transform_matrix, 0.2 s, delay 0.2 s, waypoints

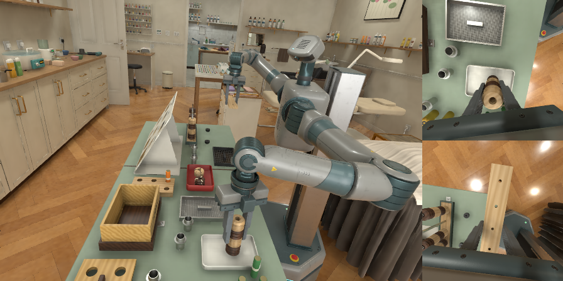R 397 -235 188, 0 0 -100, -97 -26 0, 50. L 263 689 63, 0 0 -100, -87 -50 0, 40. Base. Camera 276 1200 580, 14 -90 -42, -98 -19 9
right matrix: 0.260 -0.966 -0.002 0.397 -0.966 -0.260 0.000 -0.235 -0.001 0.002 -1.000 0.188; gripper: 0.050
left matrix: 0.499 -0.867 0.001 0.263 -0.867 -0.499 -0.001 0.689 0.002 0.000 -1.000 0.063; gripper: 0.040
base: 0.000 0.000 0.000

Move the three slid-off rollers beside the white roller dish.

right matrix: 0.253 -0.967 -0.005 0.396 -0.967 -0.253 -0.004 -0.234 0.003 0.006 -1.000 0.188; gripper: 0.040
left matrix: 0.507 -0.862 0.004 0.263 -0.862 -0.507 0.000 0.690 0.002 -0.003 -1.000 0.063; gripper: 0.054
base: 0.001 0.000 0.000
